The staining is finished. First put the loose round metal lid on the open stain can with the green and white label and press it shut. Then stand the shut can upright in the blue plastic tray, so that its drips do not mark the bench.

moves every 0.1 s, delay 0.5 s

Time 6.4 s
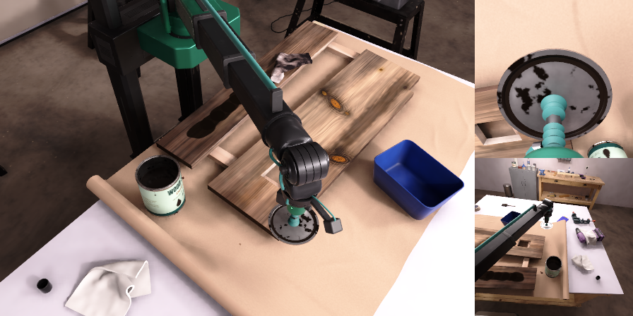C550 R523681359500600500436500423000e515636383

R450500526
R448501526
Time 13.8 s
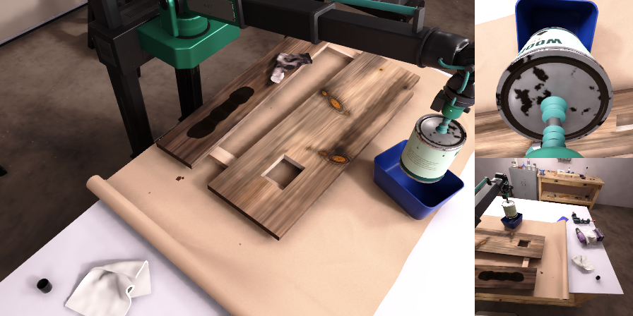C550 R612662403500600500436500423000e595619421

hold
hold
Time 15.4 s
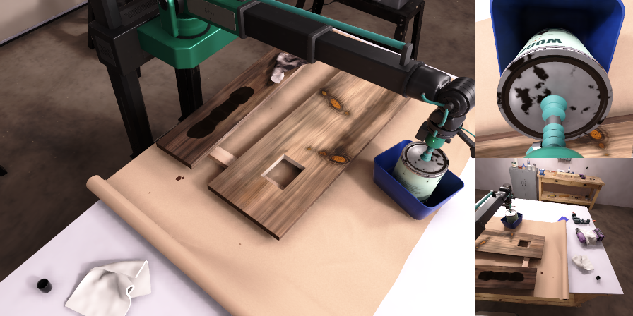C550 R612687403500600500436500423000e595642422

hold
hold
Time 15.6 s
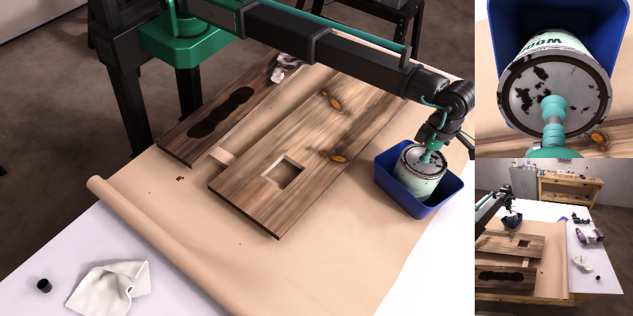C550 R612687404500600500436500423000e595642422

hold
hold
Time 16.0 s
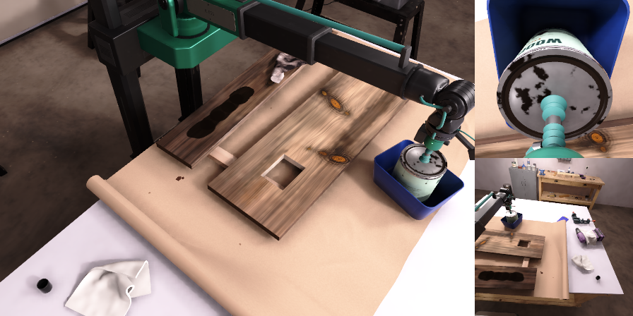C550 R612687404500600500436500423040e595643422

R500474500
R500460500
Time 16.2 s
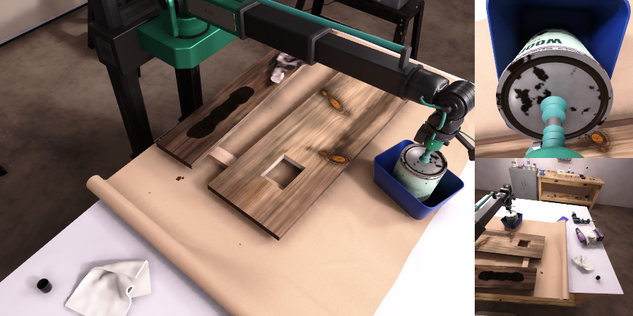C550 R612688404500600500436500423040e595643422

R500453500
R500452500
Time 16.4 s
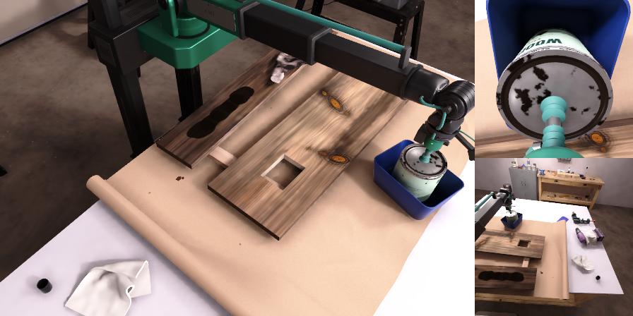C550 R612688404500600500436500423040e595642422

R500458500
R500468500
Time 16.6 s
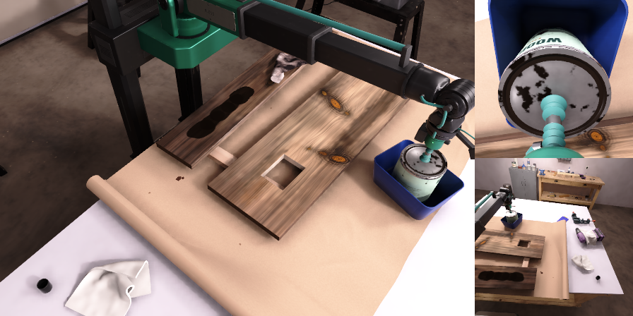C550 R612684404500600500436500423040e595638422

R500479500
hold
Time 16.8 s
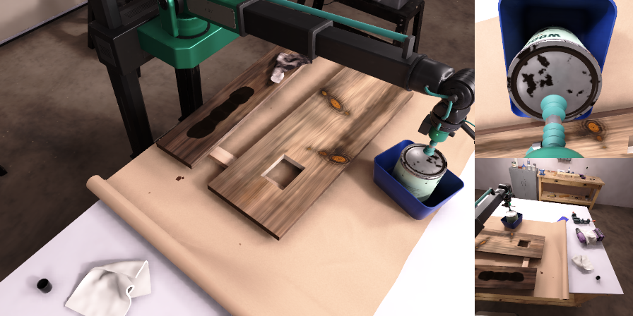C550 R612675404500600500436500423040e595629422

hold
hold
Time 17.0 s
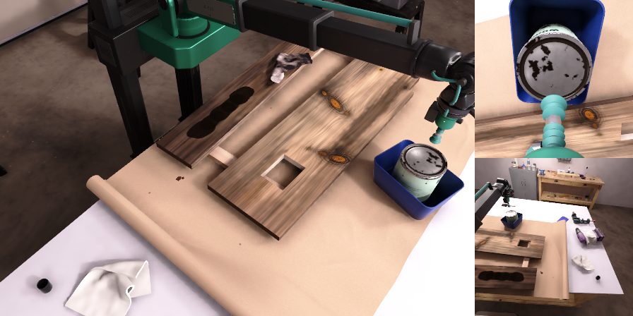C550 R612667404500600500436500423040e595625421

R500500500
hold
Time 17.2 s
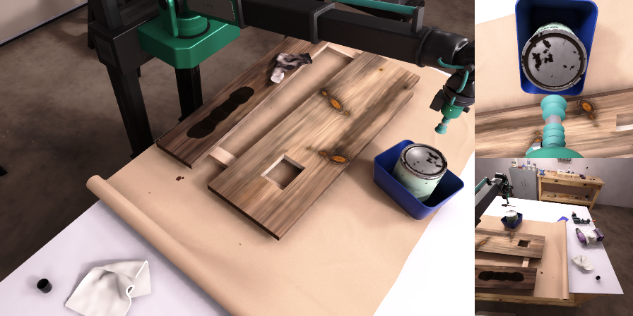C550 R612660404500600500436500423040e595618421

hold
hold
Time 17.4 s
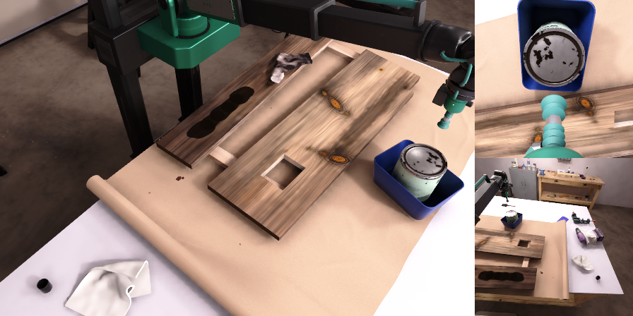C550 R611658404500600500436500423040e595616421

hold
hold
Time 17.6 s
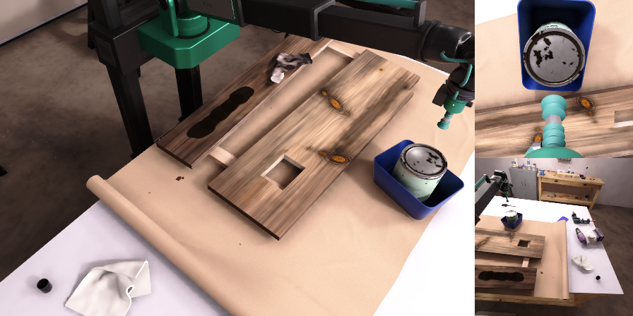C550 R612658404500600500436500423040e595616421

hold
hold
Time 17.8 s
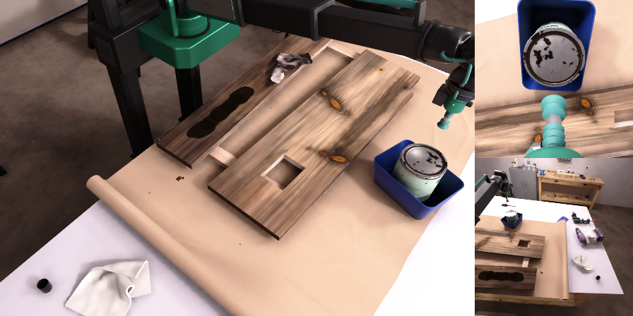C550 R611658404500600500436500423040e595616421

hold
hold
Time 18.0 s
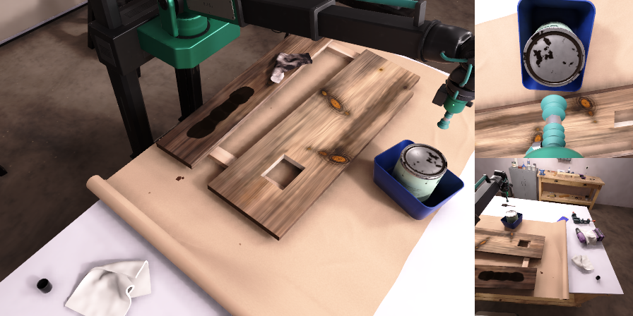C550 R611658404500600500436500423040e595616421

hold
hold
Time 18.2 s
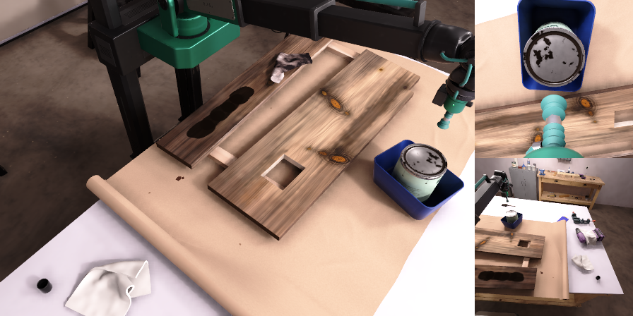C550 R611658404500600500436500423040e595616421

done
